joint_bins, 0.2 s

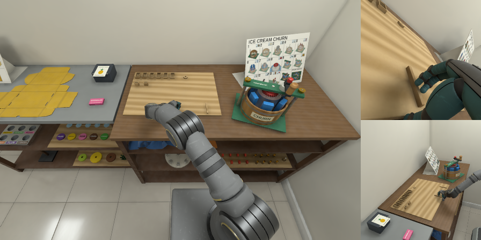R joints -36 64 -4 66 -66 55 119, 610 190 862, 24 -20 -95, 72 -61 31, 43, tips 8 10 104, 20 66 105, 5 63 105. Torso joints 578. Base. Head 0 52. Camera 12 159 1543, 62 0 -79, 0 -100 0

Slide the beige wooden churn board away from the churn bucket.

132 138 130 109 131 131 118 87 128 127 128 128 128 128 128 129 128 128 128 128 128 128 128
